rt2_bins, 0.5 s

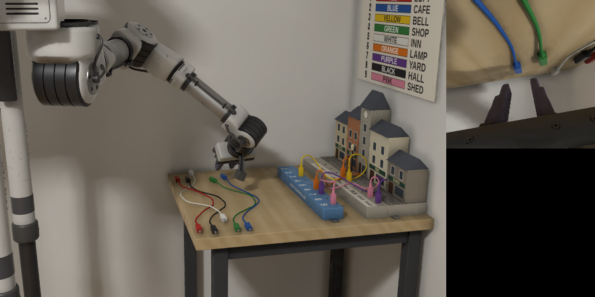R 636 433 44, -14 78 -61, -98 -19 -1, 32. Base. Camera 318 -1146 517, 19 95 -25, 98 -19 0

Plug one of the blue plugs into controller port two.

0 128 128 120 128 130 123 211 128 128 128
